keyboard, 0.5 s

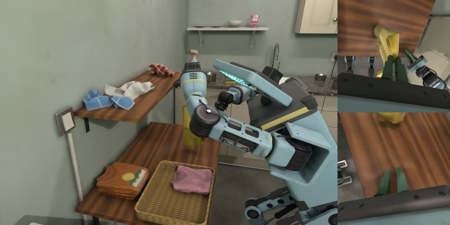R 242 613 1306, -53 77 -36, -83 -39 40, 14. L 127 406 1141, 10 93 36, 24 -38 89, 7. Base. Camera 1491, 0 37 93, 100 1 0

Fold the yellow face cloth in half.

L> a12 f2 s47 k4 j1
